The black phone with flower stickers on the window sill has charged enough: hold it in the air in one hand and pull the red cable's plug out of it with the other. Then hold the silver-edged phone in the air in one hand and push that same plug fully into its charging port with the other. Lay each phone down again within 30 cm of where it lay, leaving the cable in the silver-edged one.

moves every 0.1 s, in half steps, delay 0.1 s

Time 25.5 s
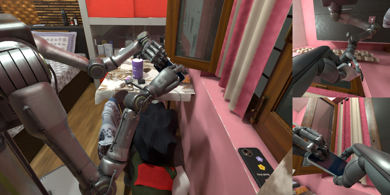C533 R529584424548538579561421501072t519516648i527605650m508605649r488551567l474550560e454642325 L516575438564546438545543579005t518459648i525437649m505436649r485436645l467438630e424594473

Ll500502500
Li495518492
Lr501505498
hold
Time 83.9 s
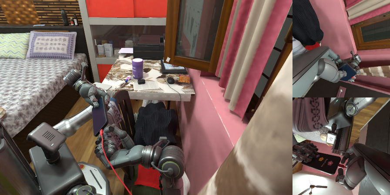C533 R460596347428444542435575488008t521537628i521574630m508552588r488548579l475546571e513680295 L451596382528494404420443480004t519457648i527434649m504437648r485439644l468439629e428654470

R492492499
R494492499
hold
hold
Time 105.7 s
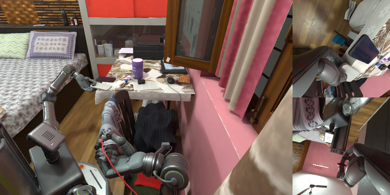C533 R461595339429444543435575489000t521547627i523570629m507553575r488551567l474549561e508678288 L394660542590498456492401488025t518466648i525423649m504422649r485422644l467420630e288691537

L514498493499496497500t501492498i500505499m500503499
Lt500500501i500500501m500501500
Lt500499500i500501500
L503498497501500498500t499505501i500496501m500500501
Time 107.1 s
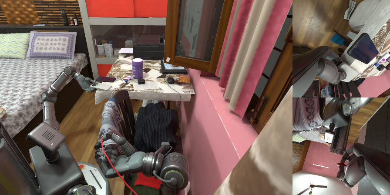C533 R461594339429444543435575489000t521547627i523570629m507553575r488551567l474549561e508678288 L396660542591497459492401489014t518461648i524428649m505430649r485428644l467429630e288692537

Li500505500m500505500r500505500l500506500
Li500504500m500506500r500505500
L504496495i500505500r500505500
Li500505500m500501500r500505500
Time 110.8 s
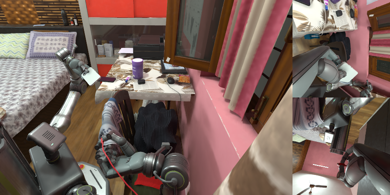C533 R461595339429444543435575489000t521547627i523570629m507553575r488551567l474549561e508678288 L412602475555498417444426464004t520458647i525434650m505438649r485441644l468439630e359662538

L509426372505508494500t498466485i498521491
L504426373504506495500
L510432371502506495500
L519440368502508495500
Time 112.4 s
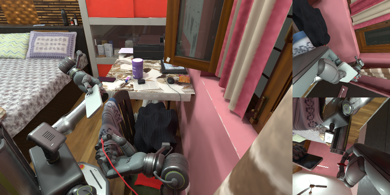C533 R461595339429444543435575489000t521547627i523570629m507553575r488551567l474549561e509678288 L444591395531497405425438477004t519458648i524434650m505438649r485441644l468439630e417645483

L541524428
L527512444t497466485
L514504464
L504500482
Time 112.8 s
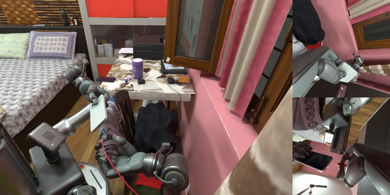C533 R461595339429444543435575489000t521547627i523570629m507553575r488551567l474549561e509678288 L451595383527495404422440482004t519458648i524435650m505438649r485441644l468439630e426652473

hold
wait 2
L498498499498500499500
hold
R493492501498504504500
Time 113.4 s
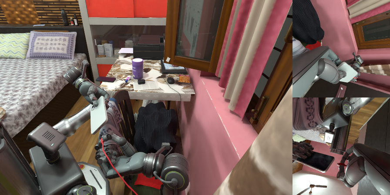C533 R461595339429444543435575489000t521547627i523570629m507553575r488551567l474549561e509678288 L451595382527495404422440482004t518458648i524435649m505438649r485441644l468439630e427652470

R488488501498508505500
R482482501496512509500
R482482501494512508500
hold
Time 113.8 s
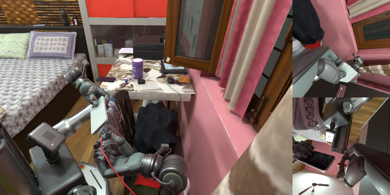C533 R460594339432443546432573490000t521547627i523570629m507553575r488551567l474549561e506678285 L451595381527494404422440482004t518458648i524435649m505438649r485441644l468439630e427652470

hold
hold
R497496501500502500500
hold
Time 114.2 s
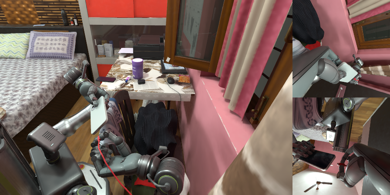C533 R459592340435442549430571491000t521547627i523570629m507553575r488551567l474549561e503677282 L451595382527494404422440482004t518458648i524435649m505438649r485441644l468439630e427652470

hold
hold
hold
hold
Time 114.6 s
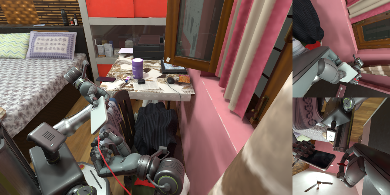C533 R459592340435442549430571492000t521547627i523570629m507553575r488551567l474549561e503677281 L451595382527494404422440482004t518458648i524435649m505438649r485441644l468439630e427652470

hold
hold
hold
Lt497467485i499522489m501510495r500502499
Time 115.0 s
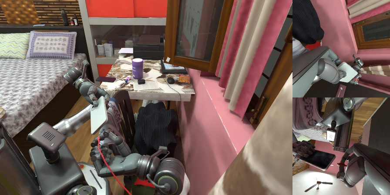C533 R459592340435442549430571492000t521547627i523570629m507553575r488551567l474549561e503677281 L451595382527494404422440482004t518458648i524435649m505438649r485441644l468439630e427652470

hold
Lt497466485i497520491
Lt498463484i493509496
hold
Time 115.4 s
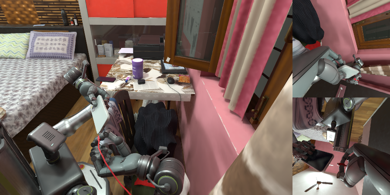C533 R459592340435442549430571492000t521547627i523570629m507553575r488551567l474549561e503677281 L451595382527494404422440482004t517461648i530439648m505438649r485438645l468439630e427652470

Lt502465485i498518492
hold
Li498521490r501505498
hold
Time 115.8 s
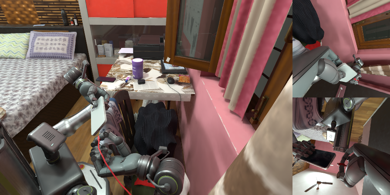C533 R459592340435442549430571492000t521547627i523570629m507553575r488551567l474549561e503677281 L451595381527494404422440482004t515458648i523435649m505437649r485439645l468439630e427652470

Lt503466485i502523489
Li504524489
hold
Lt504466485i501522490
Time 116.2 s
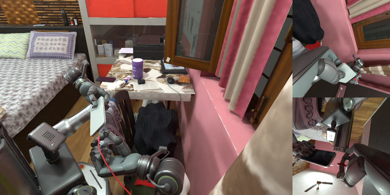C533 R459592340435442549430571492000t521547627i523570629m507553575r488551567l474549561e503677281 L451595381527494404422440482004t515459648i522436649m505437649r485440645l468439630e427652470

hold
Li499520491
Lt504464484i496514493
hold
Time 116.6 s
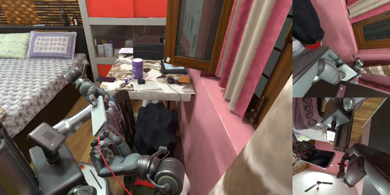C533 R459592340435442549430571492000t521547627i523570629m507553575r488551567l474549561e503677281 L451595381527494404422440482004t515460648i528438648m505438649r485439645l468439630e427652470

Li498517492
hold
Lt505465485i499519491
Li500521491
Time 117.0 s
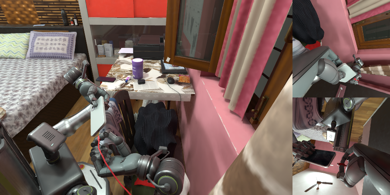C533 R459592340435442549430571492000t521547627i523570629m507553575r488551567l474549561e503677281 L451595381527494404422440482005t515459647i523436649m505438649r485440645l468439630e427652470

hold
Lt505465485i498518492
R493504506505500498500
R487510514512502497500
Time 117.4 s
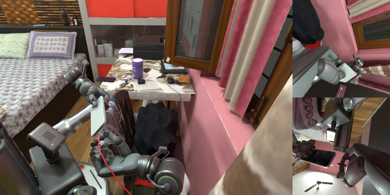C533 R459592340435442549430571492000t521547627i523570629m507553575r488551567l474549561e503677281 L451595381527494404422440482004t516459648i526436649m505438649r485440645l468439630e427652470

R483514519518502495500 Lt506464485i496516493m500510496
R483514523518502495500
R486510522512502497500
R489506519 Li498519491m501510495
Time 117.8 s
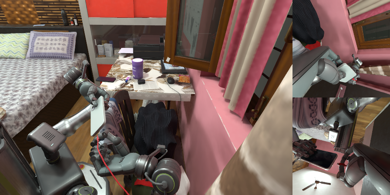C533 R458594342434440545432573498000t521547627i523570629m507553575r488551567l474549561e499676277 L451595381527494404422440482004t516459648i526436649m505438650r485440645l468439630e427652470

R491502511503502499500
R495500506
hold
hold
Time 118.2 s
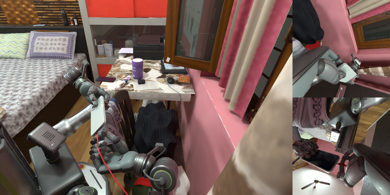C533 R457595344434439544432573501000t521547627i523570629m507553575r488551567l474549561e497676275 L451595382527494404422440482004t517459648i527436649m505438650r485440645l468439630e427652470

Lt507464484i496518492
hold
hold
Li499521490
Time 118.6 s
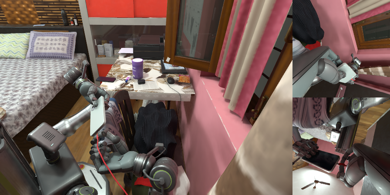C533 R457595344434439544432573501000t521547627i523570629m507553575r488551567l474549561e497676275 L451595381527494404422440482004t517459648i524435649m505438650r485441644l468439630e427652470

hold
hold
hold
hold
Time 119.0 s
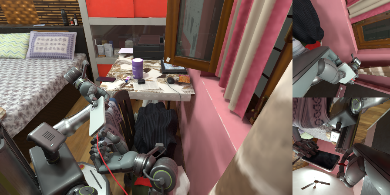C533 R457595344434439544432573501000t521547627i523570629m507553575r488551567l474549561e497676275 L451595381527494404422440482004t517459648i524435649m505438649r485441644l468439630e427652470

hold
hold
hold
hold
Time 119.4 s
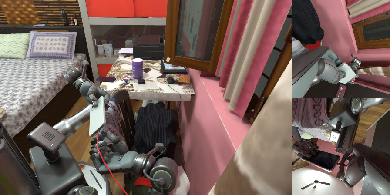C533 R457595344434439544432573501000t521547627i523570629m507553575r488551567l474549561e497676275 L451595381527494404422440482004t517459648i524435649m505438649r485441644l468439630e427652470

Lt508465484
hold
hold
hold
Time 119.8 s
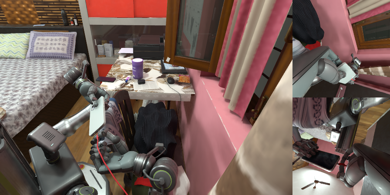C533 R457595344434439544432573501000t521547627i523570629m507553575r488551567l474549561e497676275 L451595381527494404422440482004t517459648i524435649m505438649r485441644l468439630e427652470

hold
hold
hold
hold
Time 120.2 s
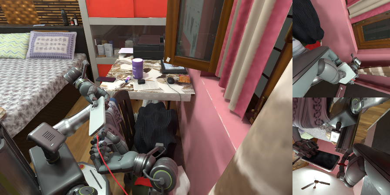C533 R457595344434439544432573501000t521547627i523570629m507553575r488551567l474549561e497676275 L451595381527494404422440482004t517458648i524435649m505438649r485441644l468439630e427652470

hold
hold
hold
hold
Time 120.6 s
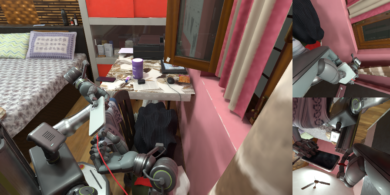C533 R457595344434439544432573501000t521547627i523570629m507553575r488551567l474549561e497676275 L451595381527494404422440482004t517458648i524435649m505438649r485441644l468439630e427652470

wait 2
Lt508469487i500519491m500508496r500501500
Lt508472489i500518492
Lt507474490i499517493m500507497
Lt506475491i498515494m501506497
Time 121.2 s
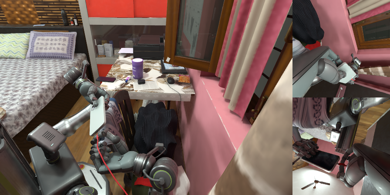C533 R457595344434439544432573501000t521547627i523570629m507553575r488551567l474549561e497676275 L451595381527494404422440482004t518459648i526435649m504438649r485441644l468439630e427652470

Lt506477491
Lt506478492i499515494
hold
Lt505478493i498514495
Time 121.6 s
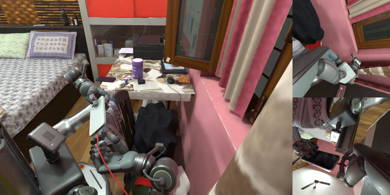C533 R457595344434439544432573501000t521547627i523570629m507553575r488551567l474549561e497676275 L451595381527494404422440482005t519459648i526435649m505438649r485441644l468439630e427652470

hold
Lt505479493m500505498
L495498502i499514494
hold
